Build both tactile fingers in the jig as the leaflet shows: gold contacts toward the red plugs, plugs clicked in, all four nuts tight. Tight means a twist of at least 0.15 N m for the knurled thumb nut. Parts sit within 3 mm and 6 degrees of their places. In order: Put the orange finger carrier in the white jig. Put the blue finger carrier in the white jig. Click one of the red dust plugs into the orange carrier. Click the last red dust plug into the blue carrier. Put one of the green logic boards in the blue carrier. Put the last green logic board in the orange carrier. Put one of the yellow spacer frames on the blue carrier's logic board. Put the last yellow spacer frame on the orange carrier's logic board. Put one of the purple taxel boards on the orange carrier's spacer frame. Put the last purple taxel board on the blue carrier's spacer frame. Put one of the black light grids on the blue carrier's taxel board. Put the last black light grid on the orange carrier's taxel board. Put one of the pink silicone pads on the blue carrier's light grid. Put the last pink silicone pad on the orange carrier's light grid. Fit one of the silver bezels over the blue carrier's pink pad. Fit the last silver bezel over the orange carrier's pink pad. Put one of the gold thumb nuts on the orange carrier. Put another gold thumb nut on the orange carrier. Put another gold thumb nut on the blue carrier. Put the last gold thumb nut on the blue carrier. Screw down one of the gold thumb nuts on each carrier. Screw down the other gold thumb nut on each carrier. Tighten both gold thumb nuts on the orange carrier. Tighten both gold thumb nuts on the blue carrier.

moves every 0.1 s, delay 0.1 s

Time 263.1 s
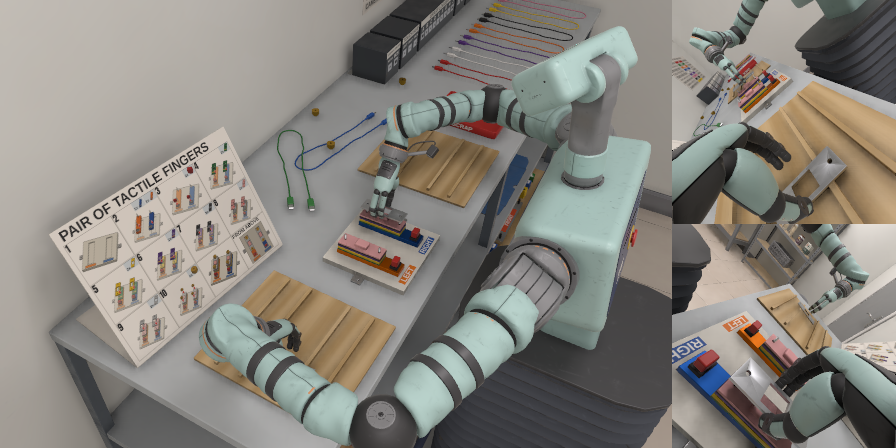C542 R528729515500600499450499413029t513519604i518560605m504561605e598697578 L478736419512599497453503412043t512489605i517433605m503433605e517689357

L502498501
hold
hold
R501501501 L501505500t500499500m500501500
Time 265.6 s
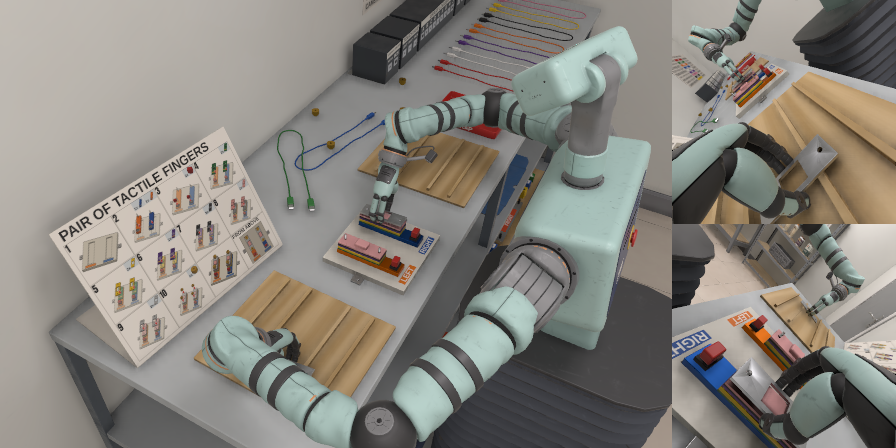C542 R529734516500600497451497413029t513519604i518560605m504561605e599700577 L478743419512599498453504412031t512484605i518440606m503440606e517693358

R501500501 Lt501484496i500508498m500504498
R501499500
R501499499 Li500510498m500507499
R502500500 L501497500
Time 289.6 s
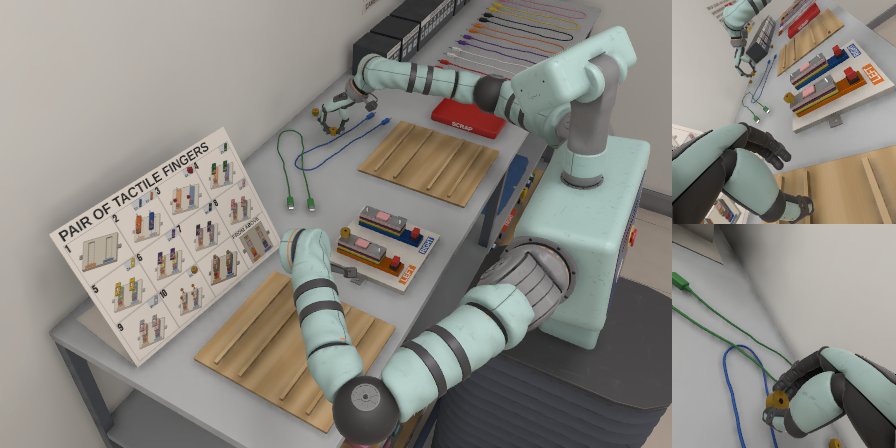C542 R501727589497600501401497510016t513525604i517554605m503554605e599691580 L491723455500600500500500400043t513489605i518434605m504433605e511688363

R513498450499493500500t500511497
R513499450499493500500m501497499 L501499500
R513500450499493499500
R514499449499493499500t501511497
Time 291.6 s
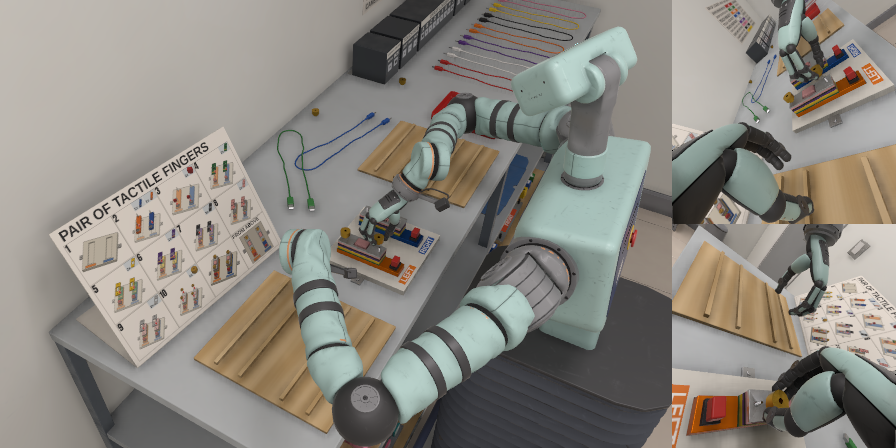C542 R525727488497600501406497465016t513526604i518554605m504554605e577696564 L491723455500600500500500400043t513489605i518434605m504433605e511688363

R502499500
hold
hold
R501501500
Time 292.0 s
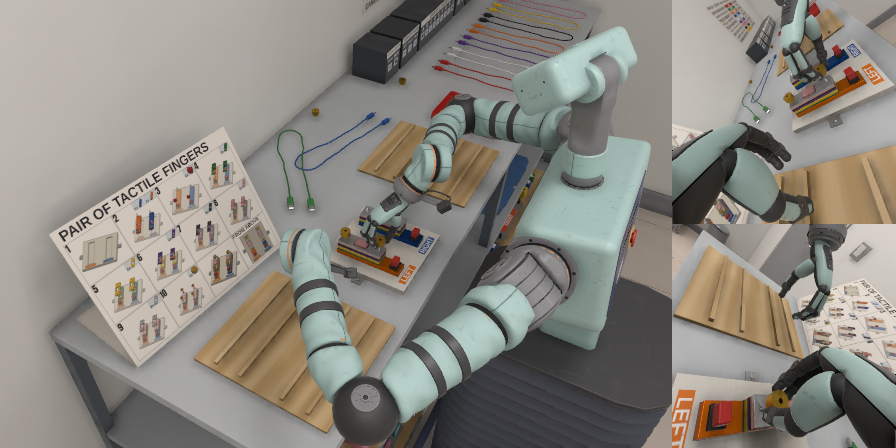C542 R525727487497600500406497465016t513526604i518554605m504554605e577696563 L491723455500600500500500400043t513489605i518434605m504433605e511688363

R501503501499500499500
R501503501
R501502501
R502501501
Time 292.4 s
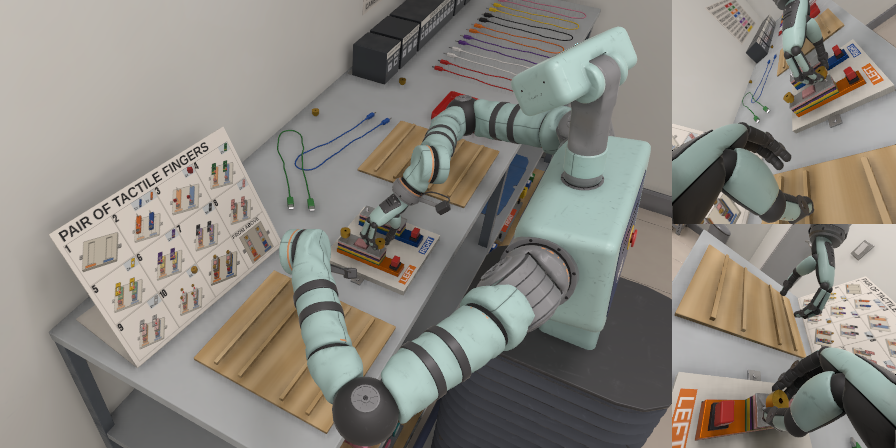C542 R525729487498600499406498465016t513526604i518554605m504554605e578697564 L491723455500600500500500400043t513489605i518434605m504433605e511688363

hold
hold
R502498499
R501499499
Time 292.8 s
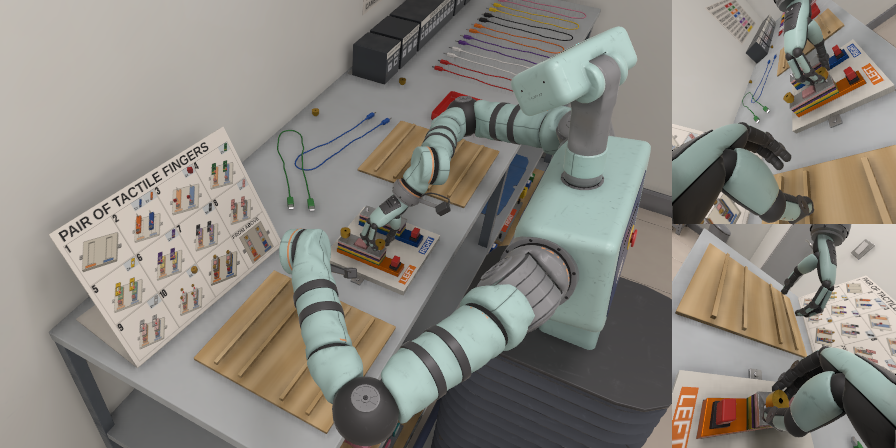C542 R525729488498600499406498465016t513526604i518554605m504554605e578697564 L491723455500600500500500400043t513489605i518434605m504433605e511688363

R500499500
R500499501
hold
R501499501
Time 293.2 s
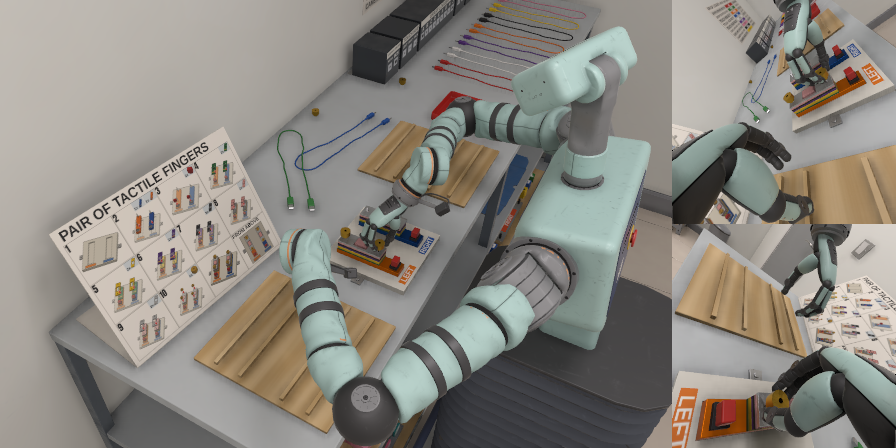C542 R525730488498600499406498465016t513526604i518554605m504554605e578698563 L491723455500600500500500400043t513489605i518434605m504433605e511688363

R502500501
R502500500
hold
hold
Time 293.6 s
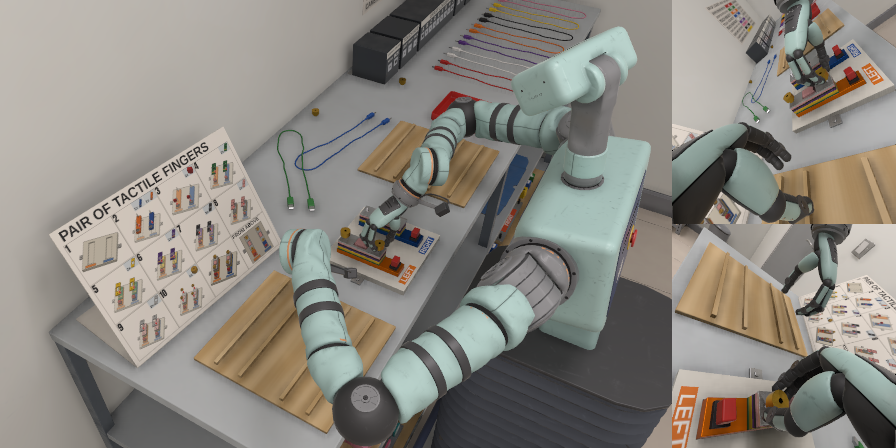C542 R525730488498600499406498465016t513526604i518554605m504554605e578698563 L491723455500600500500500400043t513489605i518434605m504433605e511688363

hold
hold
R502499501
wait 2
R501498501
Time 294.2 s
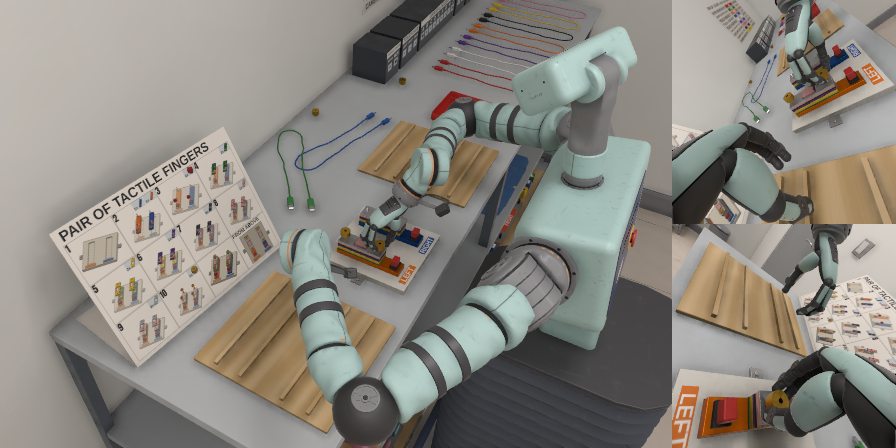C542 R525730488498600499406498465016t513526604i518554605m504554605e578698564 L491723455500600500500500400043t513489605i518434605m504433605e511688363

hold
hold
R502499500t501506499i499496499m500499500
R501500500t499500500i500499500m500499500
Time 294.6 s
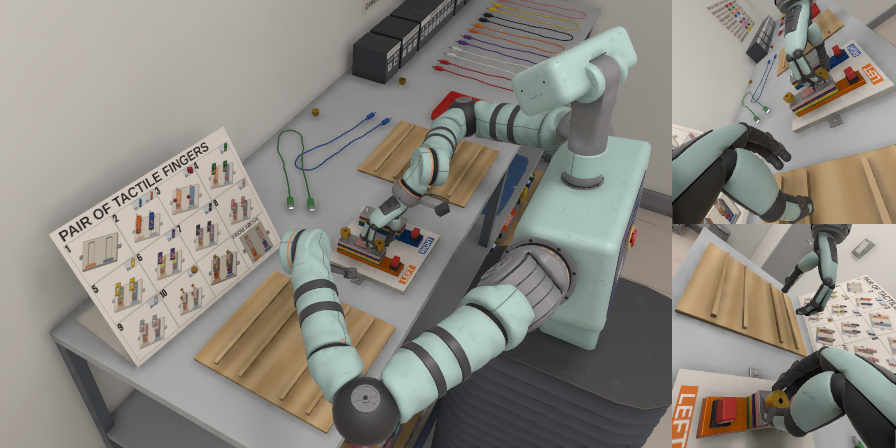C542 R525730488498600499406498465016t513526604i518554605m504554605e578698564 L491723455500600500500500400043t513489605i518434605m504433605e511688363

R501501500t500499500i500501500m500501500
Rt500499500i500502500m500502500
Rt500498500i500502500m500503500
R502497501t500497500i500503500m500503500
R502489502t500494500i500505500m500505500
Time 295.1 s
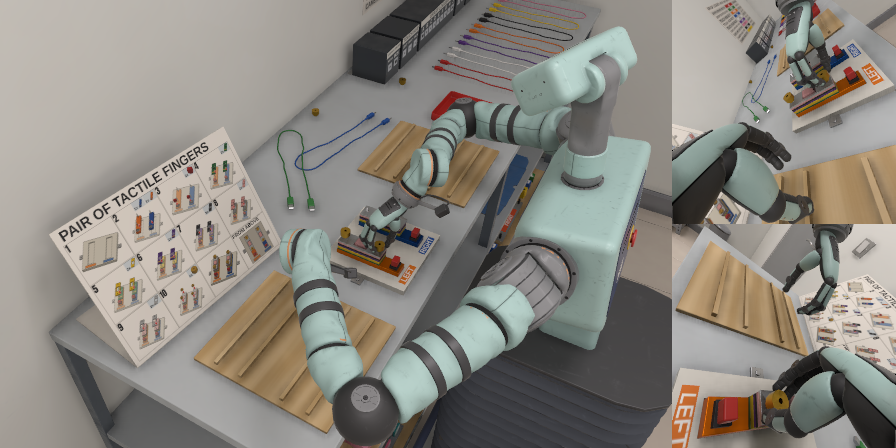C542 R525731488498600499406498465021t512523605i518556606m504557605e578698564 L491723455500600500500500400043t513489605i518434605m504433605e511688363

R503481505500502500500t500495500m500503500
R508484521500505500500m500502500
R515490538500507500500m500501500
R518495547500508499500
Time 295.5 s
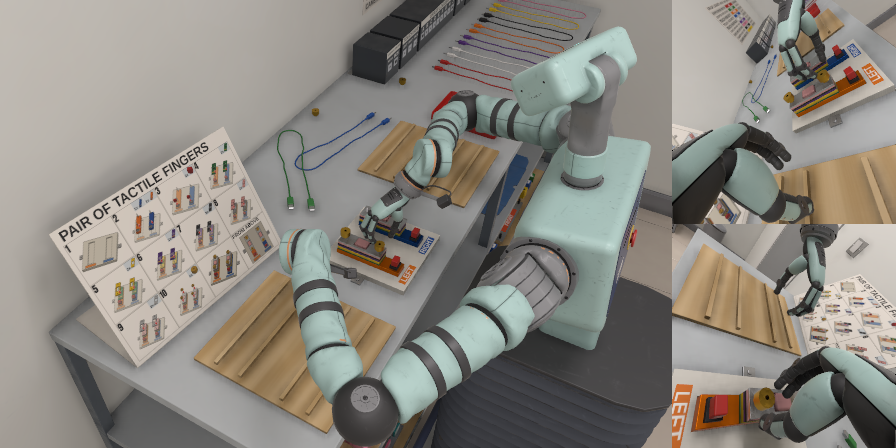C542 R527725494498600500405497470030t512518605i518561606m504560605e584693570 L491723455500600500500500400043t513489605i518434605m504433605e511688363

R519497550500508499500
R518497550500509499500
R518497549501509499500e546494522
R518497549501509499500e548492519
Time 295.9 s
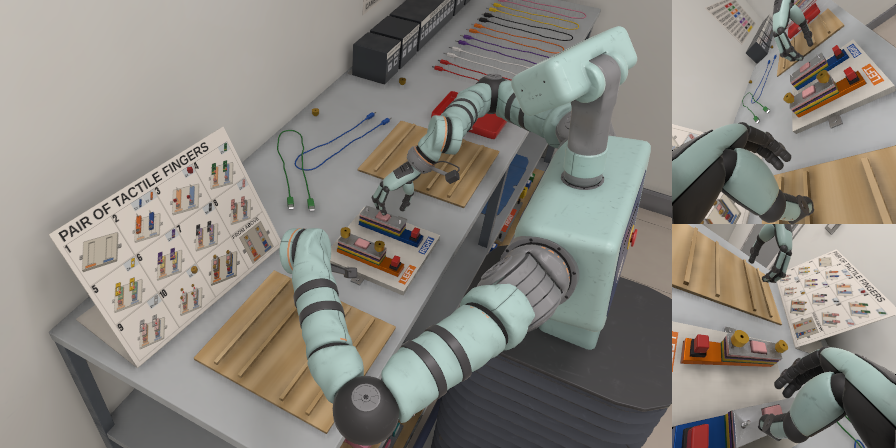C542 R535724516498600499402498483030t512518605i518561606m504561605e603690582 L491723456500600500500500400043t513489605i518434605m504433605e511688363

R518498550500509499500
R519498550500509499500
R519497549501509499500
R517497548501508500500
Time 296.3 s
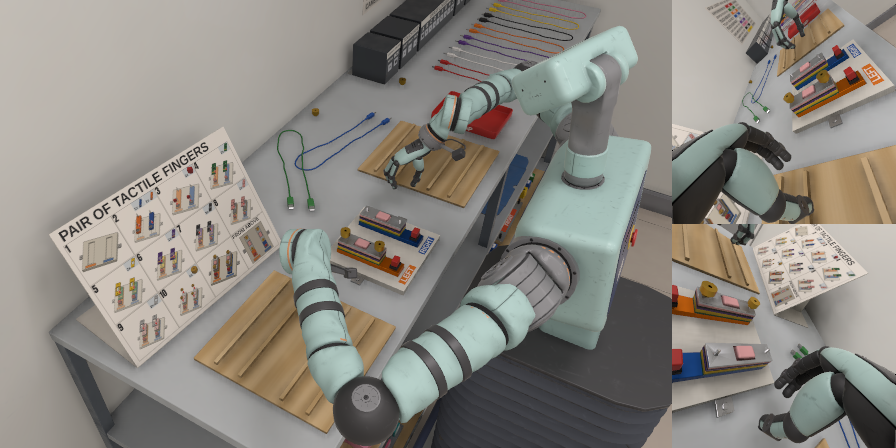C542 R543723538499600500400499496030t512518605i518561606m504561605e626683587 L491723456500600500500500400043t513489605i518434605m504433605e511688363

R516497545500508500500
R514497536500507499500
R510498525501505499500
R505499513
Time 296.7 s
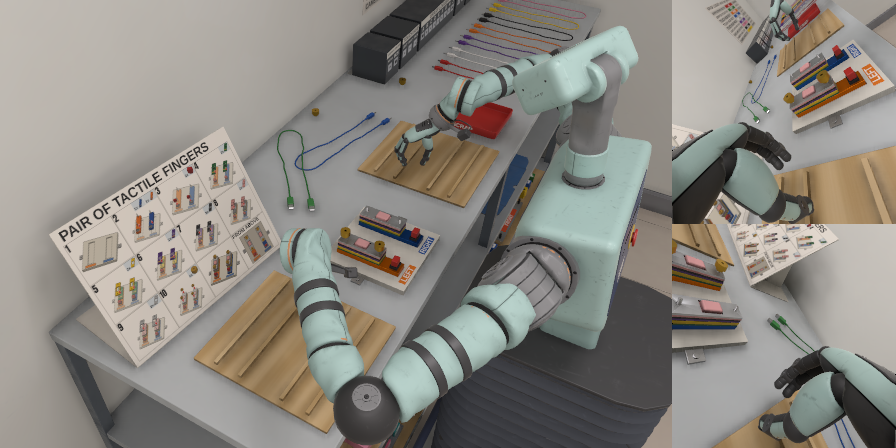C542 R549723555500600500400500507030t512518605i518561606m504561605e640675587 L491723456500600500500500400043t513489605i518434605m504433605e511688363

hold
hold
hold
hold
hold
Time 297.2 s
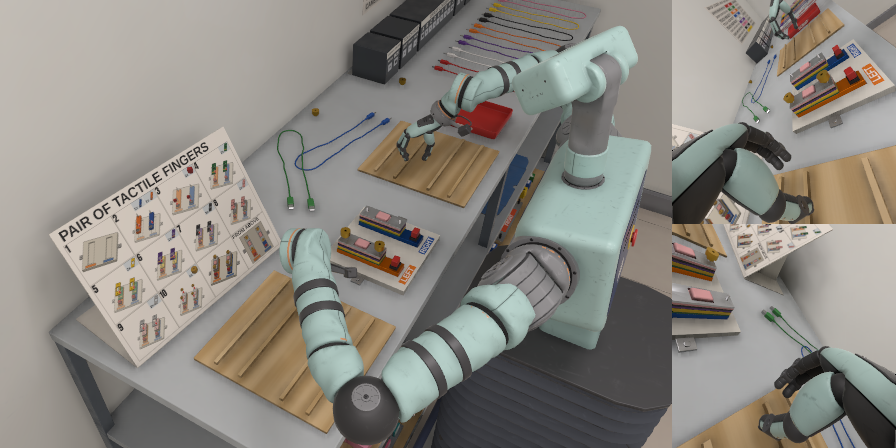C542 R550723557500600500400500508030t512518605i518561606m504561605e641675587 L491723456500600500500500400043t513489605i518434605m504433605e511688363

hold
R501499499
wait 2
B500499500
B500492500
B501478501
B501464501
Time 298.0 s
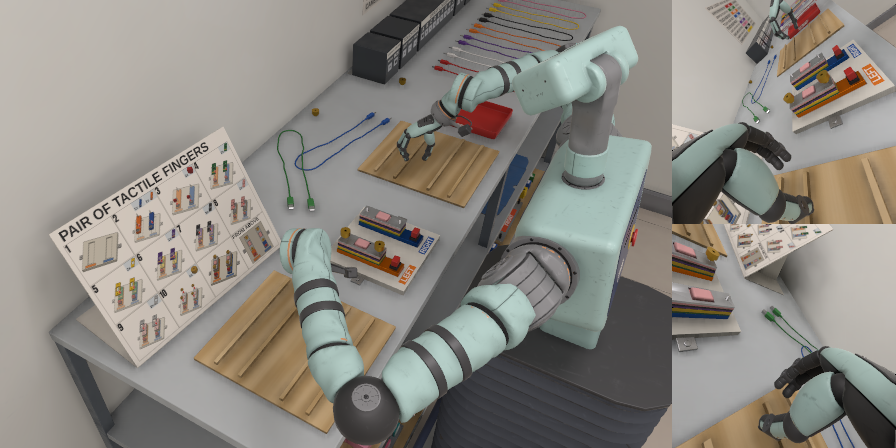C542 R551722558501600501400501508030t512518605i518561606m504561605e643675591 L492724457501600501500501400043t513489605i518434605m504433605e513688367

R504501506 B501453501
B501446501
B502443501
B502446501
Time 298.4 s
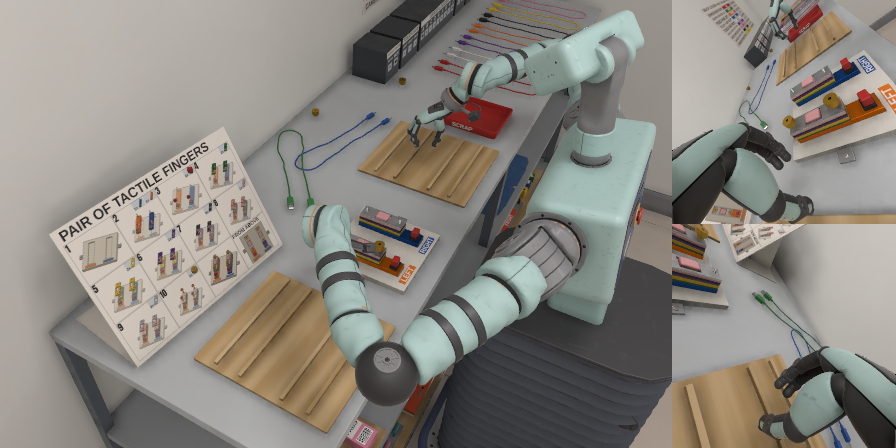C542 R561723578500600500400500508030t512518605i518561606m504561605e653675611 L503723477500600500501500400043t513489605i518434605m504433605e524688387

B501454501
B501465501
B501478501
hold
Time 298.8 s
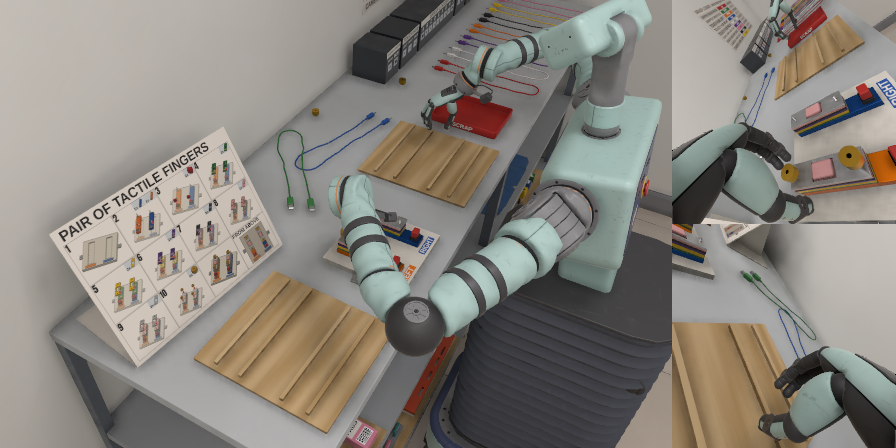C542 R570723595500600500400500507030t512518605i518561606m504561605e659675625 L511723493500600500501500400043t513489605i518434605m504433605e532688400

hold
hold
hold
hold
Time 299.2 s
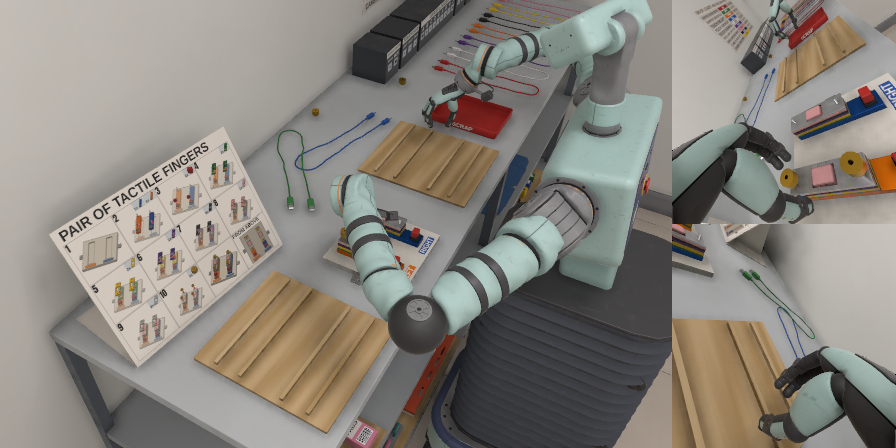C542 R569723594500600501400500507030t512518605i518561606m504561605e659675625 L511723492500600500501500400043t513489605i518434605m504433605e532688401

hold
hold
hold
hold
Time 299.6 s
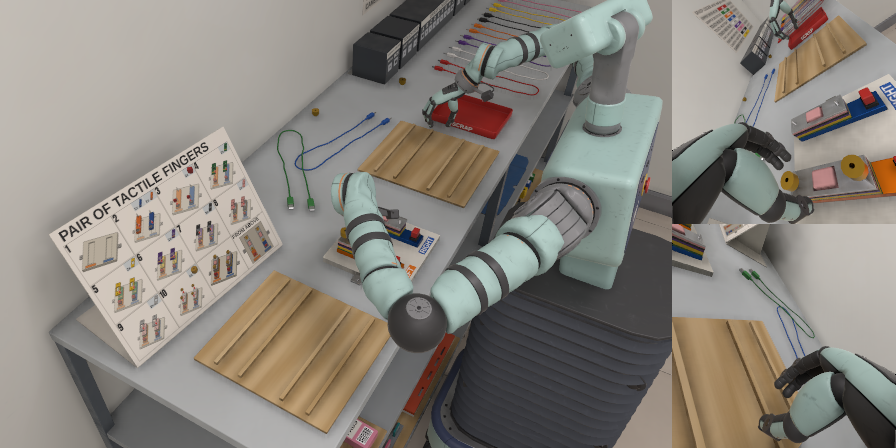C542 R569723595500600500400500507030t512518605i518561606m504561605e660675625 L511723493500600500501500400043t513489605i518434605m504433605e532688401

hold
R500500508499503500500t500499500m500501500
R498501519498507500500
R496502530498512501500
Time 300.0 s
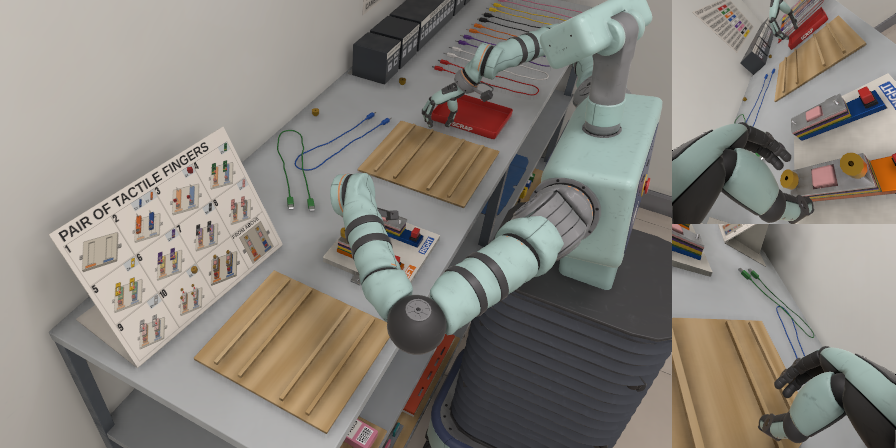C542 R569723597500600499401501510031t512518605i518561606m504561605e660675625 L511723492500600500501500400043t513489605i518434605m504433605e532688401

R495504537498516501500
R494504541497517501500
R493504543497517502500
R494505544498518502500
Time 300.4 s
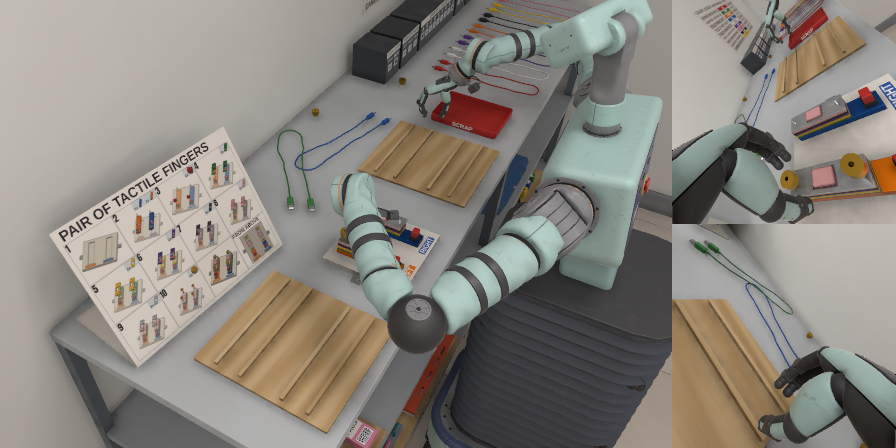C542 R566725614498600495406500533032t512517605i518561606m504562605e661676625 L511723493500600500501500400043t513489605i518434605m504433605e532688401

R494505543498518502500
R494504543498518503500
R494504543498518503500
R494504543498518503500
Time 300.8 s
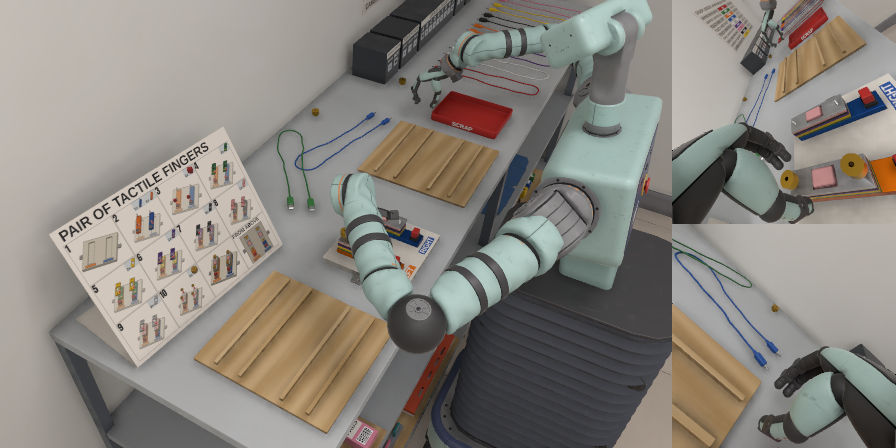C542 R563728633493599491418500557032t512517605i518561606m504562605e659679625 L511723493500600500501500400043t513489605i518434605m504433605e532688401

R493504543499518503500
R493505543499518503500
R494505542499518503500
R494504542499518503500
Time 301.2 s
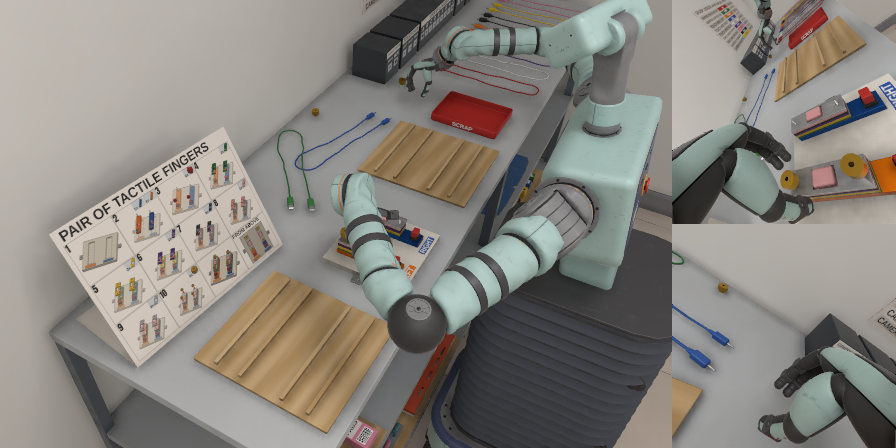C542 R560731652487599490436499577032t512517605i518561606m504562605e653683625 L511723493500600500501500400043t513489605i518434605m504433605e532688401

R494504542500518503500
R493504542500518504500
R493504542500518504500
R493504541500517503500
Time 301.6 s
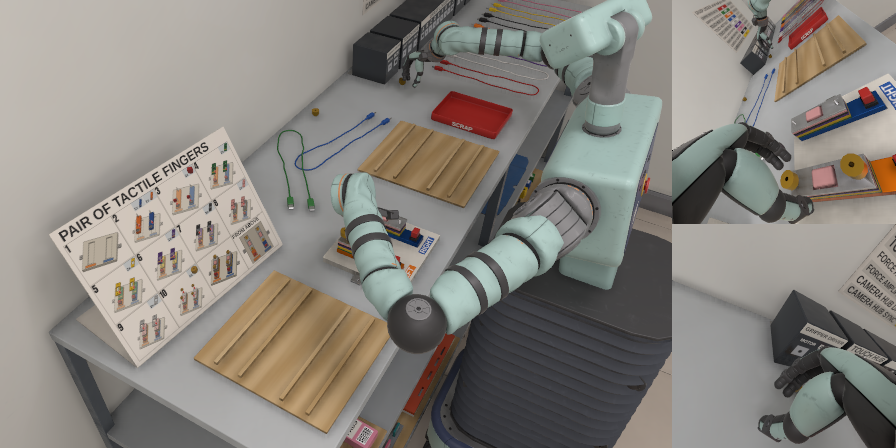C542 R557733671480598492459499591032t512517605i518561606m504562605e643688625 L511723493500600500501500400043t513489605i518434605m504433605e532688401

R494504539501516503500
R495505530501514503500
R497505518501510502500
R499503508502505501500
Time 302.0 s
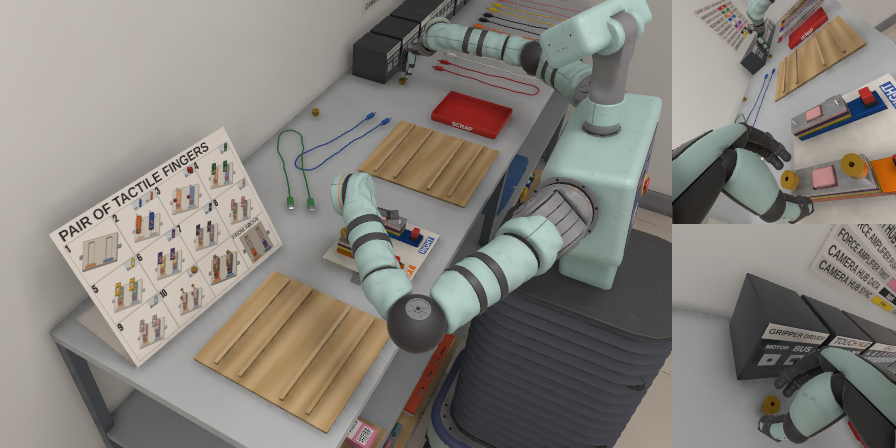C542 R554736687475597496480499598032t512517605i518561606m504562605e631691622 L511723493500600500501500400043t513489605i518434605m504433605e532688400

hold
hold
hold
R501504499
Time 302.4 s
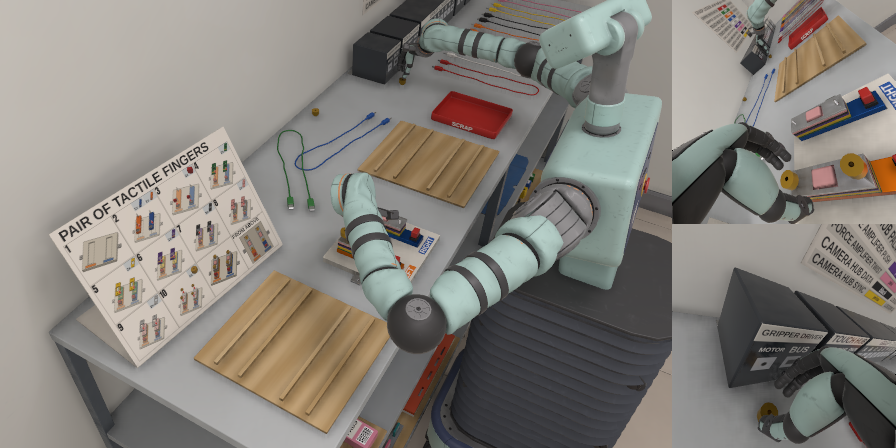C542 R554737688474597498483497598032t512517605i518561606m504562605e631691622 L511723493500600500501500400043t513489605i518434605m504433605e532688400

R501511500
R502513500
R502510499
R502507499
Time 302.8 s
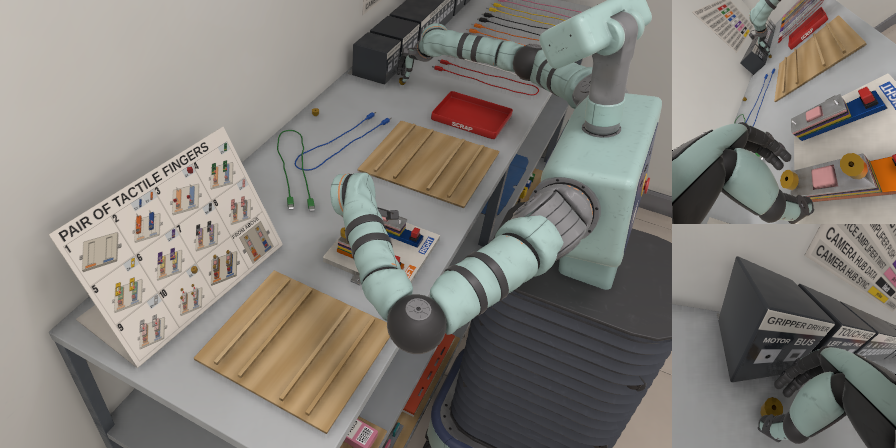C542 R554742689474597498483497598032t512517605i518561606m504562605e630693621 L511723493500600500501500400043t513489605i518434605m504433605e532688400

R501504499
R501501499
R501499499
hold
